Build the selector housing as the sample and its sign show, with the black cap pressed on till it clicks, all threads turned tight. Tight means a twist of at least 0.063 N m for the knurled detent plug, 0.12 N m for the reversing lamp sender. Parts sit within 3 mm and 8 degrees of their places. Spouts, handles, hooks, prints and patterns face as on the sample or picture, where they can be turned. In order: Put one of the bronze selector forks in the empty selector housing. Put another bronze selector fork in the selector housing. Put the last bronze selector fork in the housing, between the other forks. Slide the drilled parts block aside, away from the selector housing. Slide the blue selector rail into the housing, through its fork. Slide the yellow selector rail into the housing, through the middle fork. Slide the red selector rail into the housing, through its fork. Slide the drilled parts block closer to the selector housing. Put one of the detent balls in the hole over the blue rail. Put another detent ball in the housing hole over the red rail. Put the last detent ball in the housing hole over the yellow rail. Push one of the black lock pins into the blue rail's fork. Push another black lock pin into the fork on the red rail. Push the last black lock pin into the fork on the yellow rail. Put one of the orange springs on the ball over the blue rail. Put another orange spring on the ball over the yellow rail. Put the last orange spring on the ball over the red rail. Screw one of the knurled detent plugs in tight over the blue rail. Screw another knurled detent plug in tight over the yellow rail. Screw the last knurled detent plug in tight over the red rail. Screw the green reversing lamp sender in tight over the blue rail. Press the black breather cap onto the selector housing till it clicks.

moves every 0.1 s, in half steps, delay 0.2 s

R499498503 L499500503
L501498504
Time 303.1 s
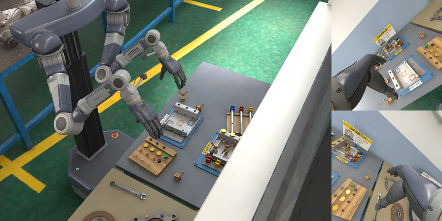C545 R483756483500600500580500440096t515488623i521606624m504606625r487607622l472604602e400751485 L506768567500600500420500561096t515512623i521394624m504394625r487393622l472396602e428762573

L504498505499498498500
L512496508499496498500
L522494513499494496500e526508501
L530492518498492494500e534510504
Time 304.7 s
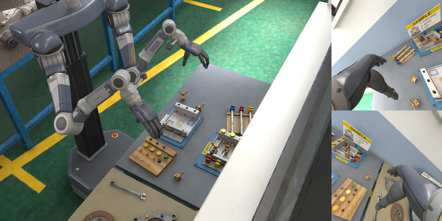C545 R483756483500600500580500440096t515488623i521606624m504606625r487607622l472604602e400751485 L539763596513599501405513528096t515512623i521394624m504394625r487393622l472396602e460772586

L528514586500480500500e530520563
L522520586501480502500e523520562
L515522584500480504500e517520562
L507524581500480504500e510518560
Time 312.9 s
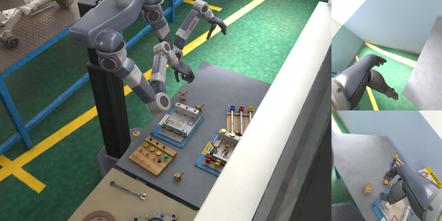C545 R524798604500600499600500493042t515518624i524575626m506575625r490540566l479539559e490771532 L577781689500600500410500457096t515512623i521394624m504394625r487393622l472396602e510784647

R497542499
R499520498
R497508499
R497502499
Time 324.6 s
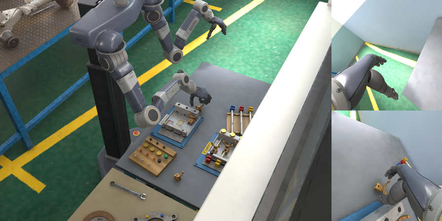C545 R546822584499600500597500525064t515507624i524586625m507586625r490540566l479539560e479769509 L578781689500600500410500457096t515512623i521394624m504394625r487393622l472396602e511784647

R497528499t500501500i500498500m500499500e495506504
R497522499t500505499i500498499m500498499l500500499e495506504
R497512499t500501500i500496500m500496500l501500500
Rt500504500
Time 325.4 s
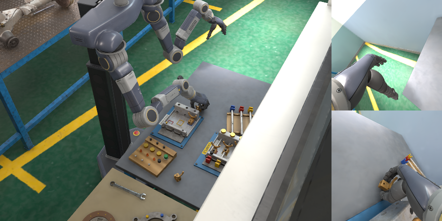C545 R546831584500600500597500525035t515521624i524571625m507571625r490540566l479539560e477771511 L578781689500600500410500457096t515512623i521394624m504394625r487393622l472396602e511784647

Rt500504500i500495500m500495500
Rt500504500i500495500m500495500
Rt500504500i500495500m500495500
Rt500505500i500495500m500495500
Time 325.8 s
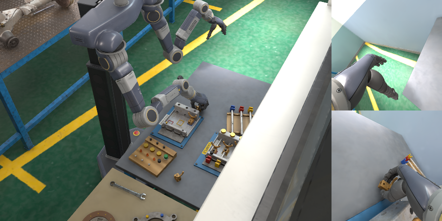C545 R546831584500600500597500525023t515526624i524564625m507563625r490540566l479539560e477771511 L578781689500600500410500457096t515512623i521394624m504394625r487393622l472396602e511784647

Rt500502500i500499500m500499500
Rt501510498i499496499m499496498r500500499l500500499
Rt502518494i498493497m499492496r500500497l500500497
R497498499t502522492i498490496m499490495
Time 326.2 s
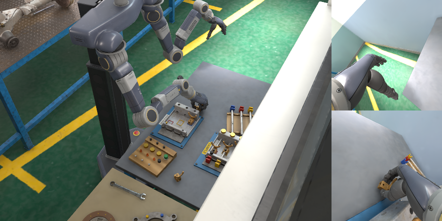C545 R546831584500600500597500525020t515527625i524562626m507562626r490540566l479539560e477771511 L577781689500600500410500457096t515512623i521394624m504394625r487393622l472396602e511784647

R497486499t502521493r500500497l501500497
R498470501t501521493i499488496m500489495r500500497
R500448500l500500498
R497428497500498500500r500500497l500500498
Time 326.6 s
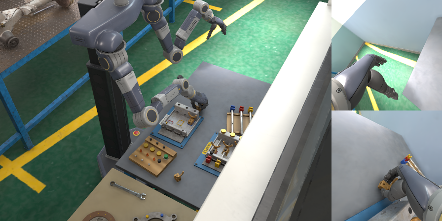C545 R545829584500600500597500525018t516529624i523562625m506561625r490540562l479539556e477771511 L578781689500600500410500457096t515512623i521394624m504394625r487393622l472396602e511784647

R488428492499482498500e515466466
R478440487498466501500r500501497l500501498e513452450
R470458482498454501500e504446443
R464472479498446501500
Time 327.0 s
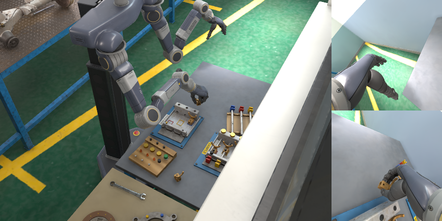C545 R544816583500600500594500534017t515529624i524561625m507561625r490540559l479539554e479767507 L578781689500600500410500457096t515512623i521394624m504394625r487393622l472396602e511784647

R464480477498444501500r499501498l500501499
R464484477498444501500
R464488479498444501500
R464492479498444501500t502522493r500502499l500501499
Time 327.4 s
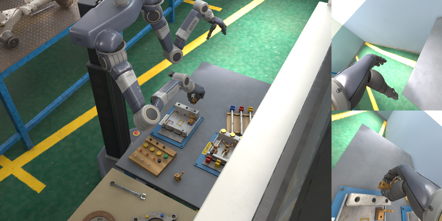C545 R536809578500600498570501571017t515529624i524561625m507561625r490542556l478541552e480751492 L577781689500600500410500457096t515512623i521394624m504394625r487393622l472396602e510784647

R464494479498444501500
R466494477498444501500
R466496477497442499500
R463496480497442499500
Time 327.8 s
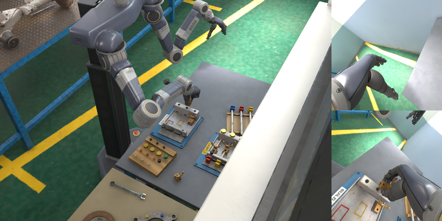C545 R529808574501600496539503592017t515529624i524561625m507561625r490543556l478542551e481741487 L578781689500600500410500457096t515512623i521394624m504394625r487393622l472396602e510784647

R463496480497444499500
R464498479499444498500
R464500479499442498500e505498502
R464500479497442499500e510494503
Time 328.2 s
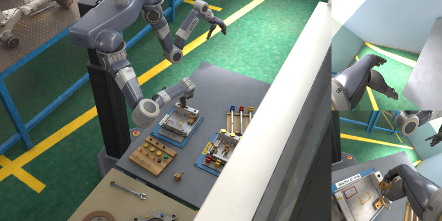C545 R522808569504600496498505600017t515529624i524561625m507561625r490543556l478542551e479738485 L577781689500600500410500457096t515512623i521394624m504394625r487393622l472396602e510784647

R464502477497444499500e510494505
R464504477499444498500e510494505
R464506477499444498500e513494506
R464510479499444498500e515496507
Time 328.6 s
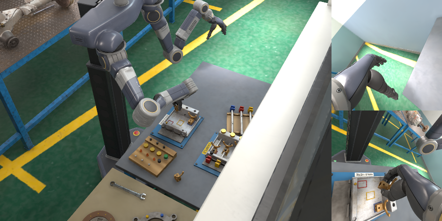C545 R515808564507600497456506590017t515529624i524561625m507561625r490543556l478542551e480737485 L578781689500600500410500457096t515512623i521394624m504394625r487393622l472396602e510784647

R464518479499444498500e516498509
R466528479499446498500t503522493e515502511
R475546484499462498500e511514513
R485558493499480498500e508524514
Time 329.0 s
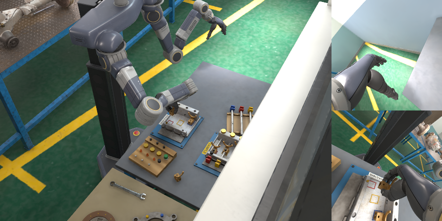C545 R507812559509600500423506564017t515529624i524561625m507561625r490543556l478542551e483736486 L577781689500600500410500457096t515512623i521394624m504394625r487393622l472396602e511784647

R492548497
R497530499500498500500
R498514501
R498504501
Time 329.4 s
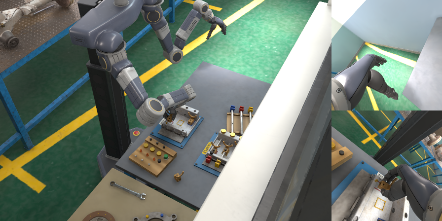C545 R505822558509600501415507552018t515529624i524561625m507561625r490543556l478542551e484740489 L578781689500600500410500457096t515512623i521394624m504394625r487393622l472396602e511784647

hold
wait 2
R496502500
R496506500499500498500
R496508501
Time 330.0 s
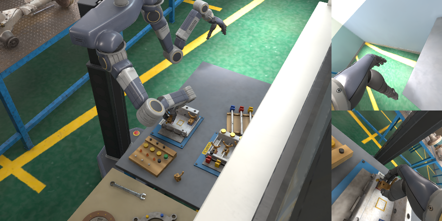C545 R505824558509600501415507552018t515529624i524561625m507561625r490543556l478542551e484742490 L577781689500600500410500457096t515512623i521394624m504394625r487393622l472396602e511784647

R494508502
R496508500
R497506499
R497504499
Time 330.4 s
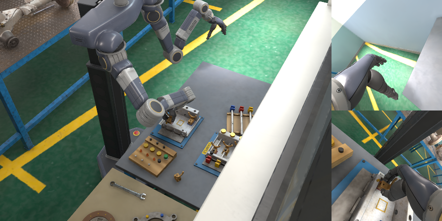C545 R504826558510600501415508552018t515529624i524561625m507561625r490543556l478542551e484743490 L577781689500600500410500457096t515512623i521394624m504394625r487393622l472396602e511784647

R496500500
R496500500499498503500
R497500499498498505500
R500500500499500509500
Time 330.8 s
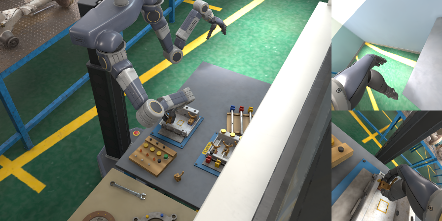C545 R504827558510600501415508552018t515529624i524561625m507561625r490543556l478542551e484743490 L577781689500600500410500457096t515512623i521394624m504394625r487393622l472396602e511784647

R502500499500500511500
R503502501500500511500
R501500502498500507500
hold
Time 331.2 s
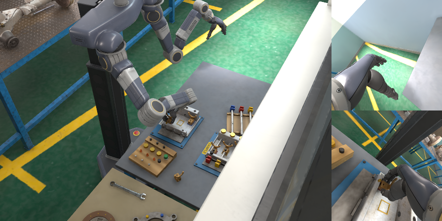C545 R504827558504600500414503551018t515529624i524561625m507561625r490543556l478542551e486744492 L578781689500600500410500457096t515512623i521394624m504394625r487393622l472396602e511784647

hold
R499500498500500500500t503517496i498492498m499492497
R499498498t501506499i499497499m500497499
Rt500499500i500501500m500501500
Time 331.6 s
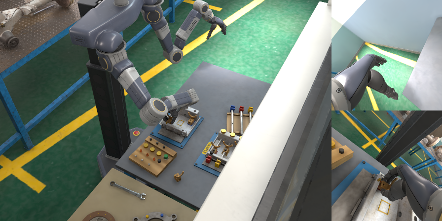C545 R504827558500600500414500551018t515529624i524561625m507561625r490543556l478542551e487745493 L577781689500600500410500457096t515512623i521394624m504394625r487393622l472396602e511784647

R498498501t500498500i500502500m500502500
R498496501t500497500i500503500m500503500
R498492501t500496500i500504500m500504500
R497488499t500489500i500512500m500513500r500498504l500498504
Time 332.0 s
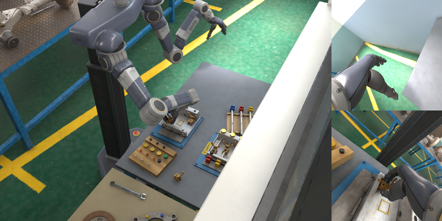C545 R504827558500600500414500551022t516526625i524563626m507562626r490543556l478542551e487745493 L577781689500600500410500457096t515512623i521394624m504394625r487393622l472396602e511784647

R497488499t500483500i500520500m500520500l500499503
R498488501i500518500m499518500r500498507l501498505e504490499
R498488501r500500504l501500503e506488498
R497488499r500500504l500500503
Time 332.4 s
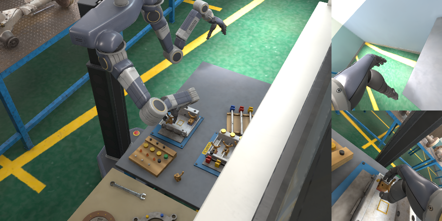C545 R504825558500600500414500551045t516516625i524575626m507576626r490541559l478540554e487744493 L577781689500600500410500457096t515512623i521394624m504394625r487393622l472396602e511784647

R497488499l500500502
R498484501r500500502
R498476501r500500502l501500501
R497466499l501500501
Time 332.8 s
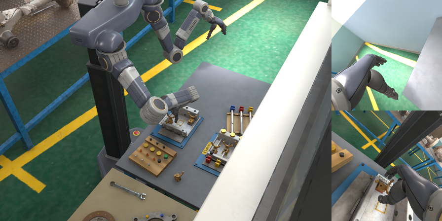C545 R504823558500600500414500551064t516508625i524586626m506586626r490541564l478540557e487742492 L578781689500600500410500457096t515512623i521394624m504394625r487393622l472396602e511784647

R497464499r500499501
R498476501l500499501
R498490501
hold
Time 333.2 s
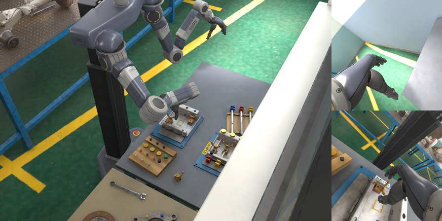C545 R504815558500600500414500551064t516507625i524586626m506586626r490540566l479540559e487739490 L577781689500600500410500457096t515512623i521394624m504394625r487393622l472396602e511784647

R499498498
hold
hold
B500500499
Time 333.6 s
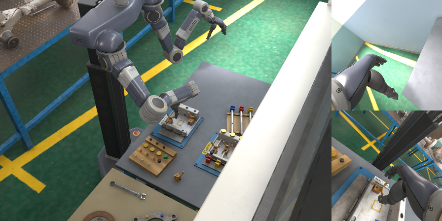C545 R504815558500600500414500551064t516507625i524586626m506586626r490540566l478539559e487738490 L577781689500600500410500457096t515512623i521394624m504394625r487393622l472396602e511784647

B502500492
B504501480
B507501465
B510501451
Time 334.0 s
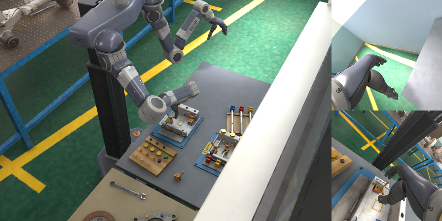C545 R504815557500600499415500553064t516507625i524586626m506586626r490540566l478539559e486738490 L579781687500600500409500458096t515512623i521394624m504394625r487393622l472396602e511784647

B512501441
B513501434
B514501429
B515501428
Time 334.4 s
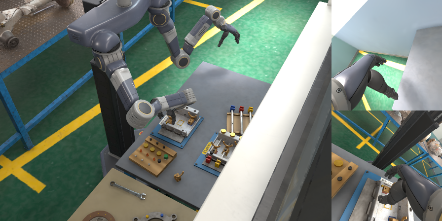C545 R500815545500600500426500567064t516507625i524586626m506586626r490540566l478539559e469738482 L598781659500600500403500475096t515512623i521394624m504394625r487393622l472396602e524784632

R496500501 B514501430
B513501435
B511501443
B509500454
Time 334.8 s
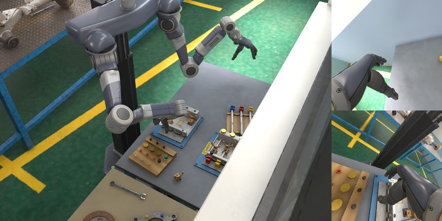C545 R492815533500600500442500581064t516507625i524586626m506586626r490540566l478539559e449739478 L612781623500600500400500497096t515512623i521394624m504394625r487393622l472396602e534784612

B506500467
B504500482
hold
hold
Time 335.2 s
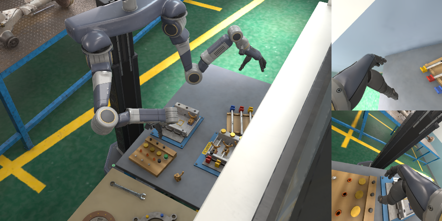C545 R487815527500600500451500587064t516507625i524586626m506586626r490540566l478539559e439739477 L616781605500600500400500507096t515512623i521394624m504394625r487393622l472396602e537784603

hold
hold
hold
R497490497500506500500
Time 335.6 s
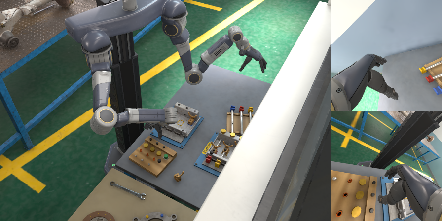C545 R487815527500600500451500587064t516507625i524586626m506586626r490540566l478539559e439739477 L616781605500600500400500507096t515512623i521394624m504394625r487393622l472396602e537784602

R495480493500514500500
R492476484500532500500
R486478475500550500500e427490493
R482484470500560500500e412492499
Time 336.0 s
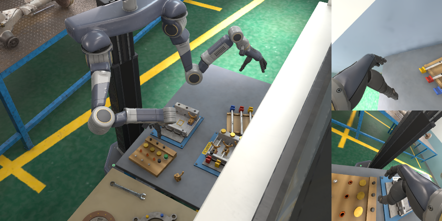C545 R487812526500600500458500591064t516507625i524586626m506586626r490540566l478539559e436738476 L616781605500600500400500507096t515512623i521394624m504394625r487393622l472396602e537784602

R483490466500566500500e405500508
R483494466500568500500e403500515
R483496466500568500500e407498520
R483498466499568498500e412496527
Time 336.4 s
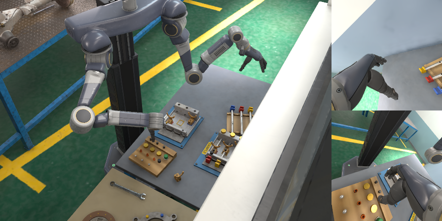C545 R484809519499600500504500600064t516507625i524586626m506586626r490540566l478539559e418737476 L616781605500600500400500507096t515512623i521394624m504394625r487393622l472396602e537784602

R485500465499568498500e416496532
R485500465500570500500e422496536
R483504466500568500500e429496538
R484508470500562500500e441496535
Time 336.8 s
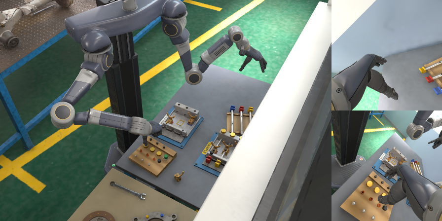C545 R480809510500600500559500581064t516507625i524586626m506586626r490540566l478539559e394736484 L616781605500600500400500507096t515512623i521394624m504394625r487393622l472396602e537784602

R488512475500554500500e454498530
R491514482499538498500e472500521
R495514491499522498500e485502512
R497510497500510500500e496506506
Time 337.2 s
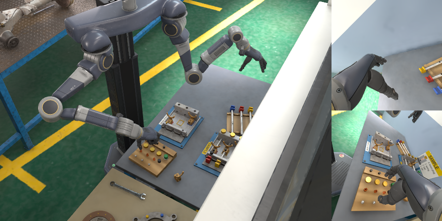C545 R477812504500600500586500551064t516507625i524586626m506586626r490540566l478539559e384735491 L616781605500600500400500507096t515512623i521394624m504394625r487393622l472396602e537784602

hold
hold
hold
R507490495
R516482485
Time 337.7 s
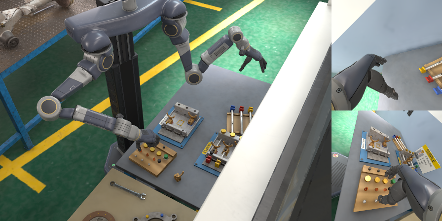C545 R477813504500600500588500547064t516507625i524586626m506586626r490540566l478539559e383736491 L616781604500600500400500507096t515512623i521394624m504394625r487393622l472396602e537784602

R537482467
R556486449
R570492437t499500500e570506459
R576498431498502501500e579506460
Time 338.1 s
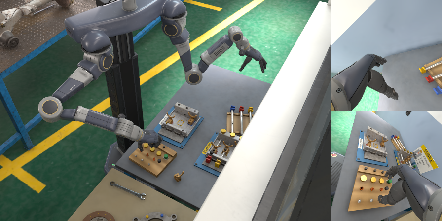C545 R481810500500600500588500548064t516507625i524586626m506586626r490540566l478539559e386736489 L616781605500600500400500507096t515512623i521394624m504394625r487393622l472396602e537784601

R579502427e583512466
R578506430e584516475
R570514437e583518482
R561520445e575518489
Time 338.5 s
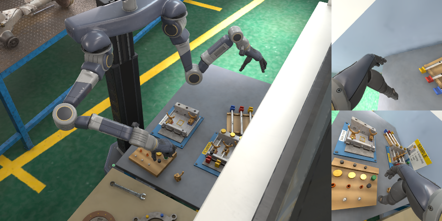C545 R498810485499600500588501547064t515507625i524586626m506586626r490540566l478539559e403738480 L616781604500600500400500507096t515512623i521394624m504394625r487393622l472396602e537784601

R540522464e552516495
R517520483
R504512494
R501504497
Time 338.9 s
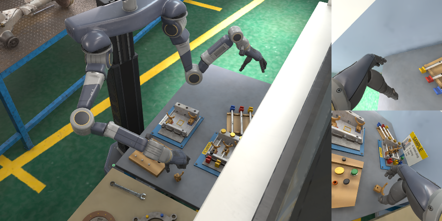C545 R511815473499600500588501547064t515507625i524586626m506586626r490540566l478539559e419742478 L616781604500600500400500507096t515512623i521394624m504394625r487393622l472396602e537784602

hold
hold
hold
R500512500
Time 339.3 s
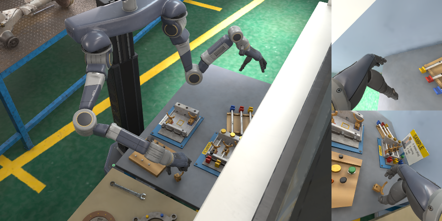C545 R512816472500600500588501547064t515507625i524586626m506586626r490540566l478539559e420742478 L616781605500600500400500507096t515512623i521394624m504394625r487393622l472396602e537784602

R500526500
R501540502500498500500
R499548503t500503500i500496500m500496500
R499544503t500511500i500489500m500488500e514520510
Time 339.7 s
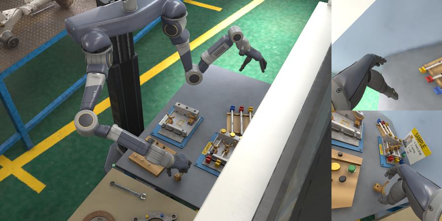C545 R512820472500600500588501547064t515507625i524586626m506586626r490540566l478539559e421744479 L616781605500600500400500507096t515512623i521394624m504394625r487393622l472396602e537784602

R498534501t500511500i500488500m500488500
R498526501t500510500i500495500m500495500
R498520501t500503500i500494500m500494500
R499512503t500503500i500494500m500494500
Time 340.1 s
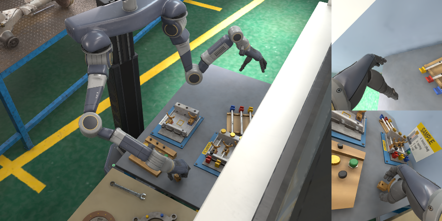C545 R512829472499600500588501548042t515518625i524575626m506575626r490540566l478539559e424750481 L616781605500600500400500507096t515512623i521394624m504394625r487393622l472396602e537784602

Rt500504500
Rt500505500i500494500m500494500
R498498501t500505500i500494500m500494500
Rt500505500i500494500m500494500
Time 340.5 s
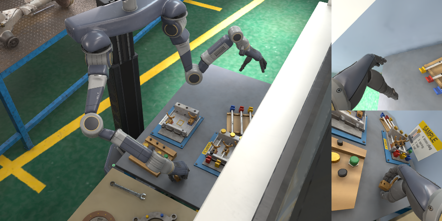C545 R512831472500600500588501548032t515522625i524569626m506569626r490540566l478539559e424751482 L616781605500600500400500507096t515512623i521394624m504394625r487393622l472396602e537784602

Rt500506500i499494500m500494500
Rt500506500i499494500m500494500
Rt500502499i500498499m500498499
Rt501510497i499496498m500496497r500500499l500500499
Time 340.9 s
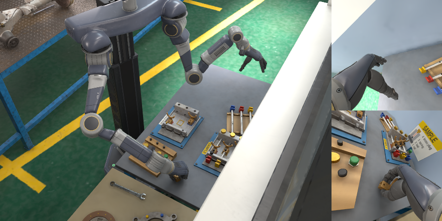C545 R512831472500600500588501548021t515527625i524562626m506562626r490540566l478539559e424751482 L616781605500600500400500507096t515512623i521394624m504394625r487393622l472396602e537784602

Rt502518494i499492497m500493496r500500497l501500497
Rt502523492i498489496m499490495
R499496503t502522493r500500497l501501497
R500484504m499489495r500500497
R499472509499494498500r500500497l500500498
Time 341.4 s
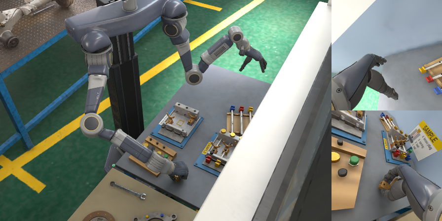C545 R512831472499600500588501548018t515529624i524561625m507561625r490540564l479539557e424751482 L616781604500600500400500507096t515512623i521394624m504394625r487393622l472396602e537784602

R500458528499480498500m500490496r500500497l500500498
R503450552498464501500e510472486
R506454573498452501500r500501497l500501498e522472485
R506464583498446501500e533482490
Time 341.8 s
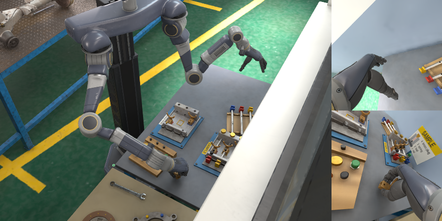C545 R513826474500600499585500553018t515529624i523561625m506561625r490540560l479540554e423749481 L616781604500600500400500507096t515512623i521394624m504394625r487393622l472396602e537784602

R505472586498442501500e540486493
R505476586497440499500r500501499l500501499e547488495
R505480586497442499500e552488497
R505482586497442499500e558490500
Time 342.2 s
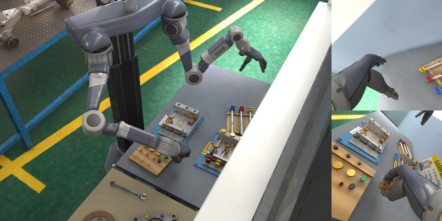C545 R514818491500600497557502582018t515529624i523561625m507561625r490541558l478541552e429744478 L616781605500600500400500507096t515512623i521394624m504394625r487393622l472396602e537784602

R505482586497442499500t501521493r499501499l500501499e563490504
R505482586497442499500e565490508
R505480586497442499500e569490512
R504482584499442498500e573490517
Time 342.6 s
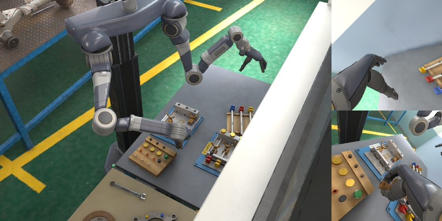C545 R515814510503600496516504599018t515529624i523561625m507561625r490542557l478542551e440741478 L616781605500600500400500507096t515512623i521394624m504394625r487393622l472396602e537784602

R504482584499442498500e572490522
R504482584499444498500e577490529
R504482584499444498500e577490535
R504486584499442496500e576492542
